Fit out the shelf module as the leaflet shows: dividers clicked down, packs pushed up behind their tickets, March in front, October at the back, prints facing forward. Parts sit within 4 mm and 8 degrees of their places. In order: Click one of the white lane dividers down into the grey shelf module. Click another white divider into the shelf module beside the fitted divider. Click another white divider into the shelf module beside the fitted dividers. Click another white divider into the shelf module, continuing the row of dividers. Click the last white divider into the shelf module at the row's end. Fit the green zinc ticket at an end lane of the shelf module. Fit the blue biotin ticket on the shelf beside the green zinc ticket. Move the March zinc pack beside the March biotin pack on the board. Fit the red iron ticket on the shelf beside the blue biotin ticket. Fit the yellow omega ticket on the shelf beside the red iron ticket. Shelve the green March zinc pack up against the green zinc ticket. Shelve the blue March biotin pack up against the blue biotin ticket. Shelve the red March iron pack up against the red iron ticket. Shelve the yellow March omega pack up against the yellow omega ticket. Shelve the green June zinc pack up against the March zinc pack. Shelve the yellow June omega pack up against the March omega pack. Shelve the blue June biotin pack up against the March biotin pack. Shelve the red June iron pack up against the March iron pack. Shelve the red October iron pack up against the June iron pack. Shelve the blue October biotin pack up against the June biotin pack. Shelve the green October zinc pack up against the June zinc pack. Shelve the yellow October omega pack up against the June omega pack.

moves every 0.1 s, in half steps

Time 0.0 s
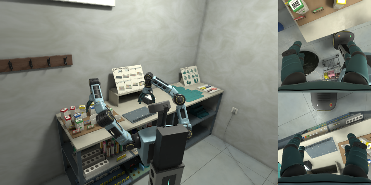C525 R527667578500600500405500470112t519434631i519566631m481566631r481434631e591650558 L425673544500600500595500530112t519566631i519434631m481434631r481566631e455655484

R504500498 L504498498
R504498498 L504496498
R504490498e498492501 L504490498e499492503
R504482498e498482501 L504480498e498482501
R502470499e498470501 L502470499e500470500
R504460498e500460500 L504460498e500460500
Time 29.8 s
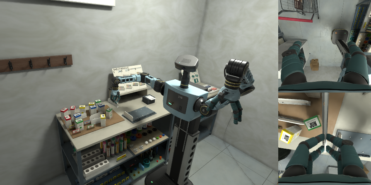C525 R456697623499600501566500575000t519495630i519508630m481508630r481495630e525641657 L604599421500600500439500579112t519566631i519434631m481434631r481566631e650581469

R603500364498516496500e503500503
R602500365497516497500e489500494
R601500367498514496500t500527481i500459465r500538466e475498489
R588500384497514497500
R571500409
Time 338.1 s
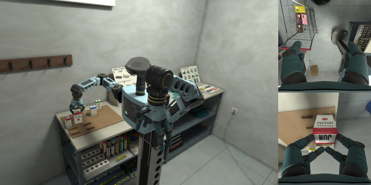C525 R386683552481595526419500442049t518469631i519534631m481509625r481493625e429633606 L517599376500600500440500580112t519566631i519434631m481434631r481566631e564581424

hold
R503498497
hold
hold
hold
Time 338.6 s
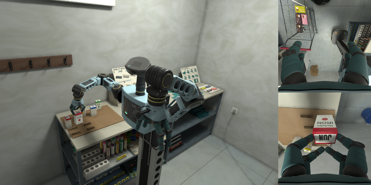C525 R386683550480595524424500435049t518469631i519534631m481509625r481493625e429633607 L517599376500600500440500580112t519566631i519434631m481434631r481566631e564581424

Ri499473493
Ri499473493
R502500504i499473493
Ri499473493
Ri499473493
Ri499473493
Ri499473493
Ri499473493
Ri498473493
Ri498473493 B498500500
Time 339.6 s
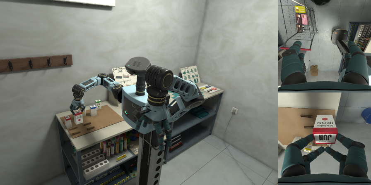C525 R386683551480595524424500435049t518469631i519534631m481509625r481493625e429633607 L517599376500600500440500580112t519566631i519434631m481434631r481566631e564581424

Ri498473493 B494500500
Ri498473493 B487500500
Ri498473493 B479500500
Ri498473493 B471500500
Ri498473493 B464500500
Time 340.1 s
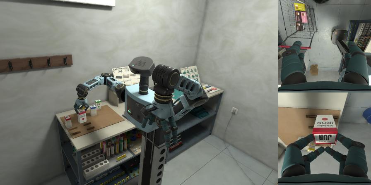C525 R394683557480595524424500435049t518469631i519534631m481509625r481493625e437633612 L525599382500600500440500580112t519566631i519434631m481434631r481566631e571581429

Ri498473493 B457500500
R503498501t501518496i498473493 B452500500
Ri498473493 B446500500
Ri498473493 B441500500
Ri498473493 B437500500
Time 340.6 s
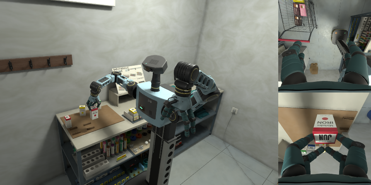C525 R416683573480595524424501435049t519469631i519534631m481509625r481493625e457633628 L547599398500600500440500580112t519566631i519434631m481434631r481566631e592581445

Ri498473493 B433500500
Ri498473493 B430500500
Ri498473493 B428500500
Ri499473493 B426500500
Ri499473493 B425500500
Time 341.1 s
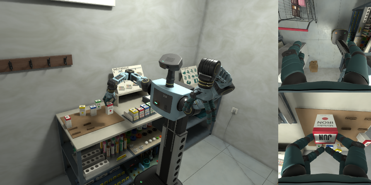C525 R446683596480595524424500435049t519469631i519534631m481509625r481493625e486633650 L577599421500600500440500580112t519566631i519434631m481434631r481566631e621581467

Ri499473493 B425500500
B426500500
B427500500
B430499500
B433499500
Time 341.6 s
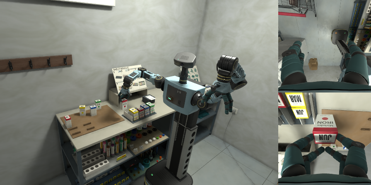C525 R476683619480595524424500435049t519469631i519534631m481509625r481493625e516633673 L608599444500600500440500580112t519566631i519434631m481434631r481566631e651581490

B436500500
B440500500
B446500500
B452500500
B457500500
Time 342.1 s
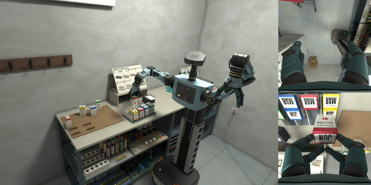C525 R500683637480595524424500435049t519469631i519534631m481509625r481493625e540633691 L631599462500600500440500580112t519566631i519434631m481434631r481566631e675581509

B463500500
B471500500
B478500500
B485500500
B493500500
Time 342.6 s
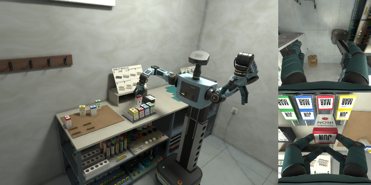C525 R510683645480595524424500435049t519469631i519534631m481509625r481493625e552633700 L641599470500600500440500580112t519566631i519434631m481434631r481566631e687581517

hold
hold
R494516496500498500500
R495528498501496502500
R497526499
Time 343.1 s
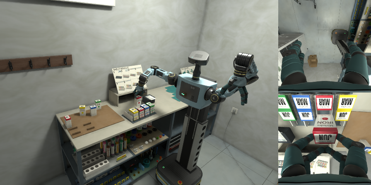C525 R508686644479595524425500434049t519469631i519534631m481509625r481493625e552633700 L640599469500600500440500580112t519566631i519434631m481434631r481566631e687581518

R500516500
hold
hold
hold
hold
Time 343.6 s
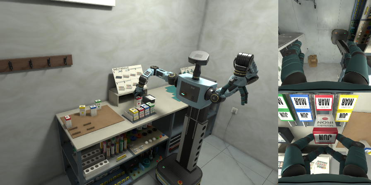C525 R508687644479595524425500434049t519469631i519534631m481509625r481493625e551633700 L640599469500600500440500580112t519566631i519434631m481434631r481566631e687581518

hold
hold
hold
R506518504
R507540506
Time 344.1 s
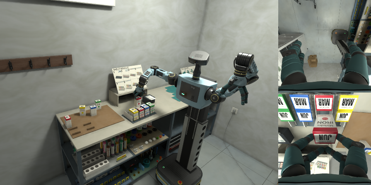C525 R508689644479595524425500434049t519469631i519534631m481509625r481493625e552633700 L640599469500600500440500580112t519566631i519434631m481434631r481566631e687581518

R507572506
R506594504
R505600502
R506592499t499518496i501473493
R507572497i501473493
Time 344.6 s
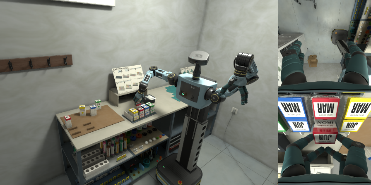C525 R509707644479595525425500434049t519469631i519534631m481509625r481493625e550635699 L640599469500600500440500580112t519566631i519434631m481434631r481566631e687581518

R508554494i501473493
R510540493i501473493
R508530494i501473493
R507524497i501473493
R504518498i501473493
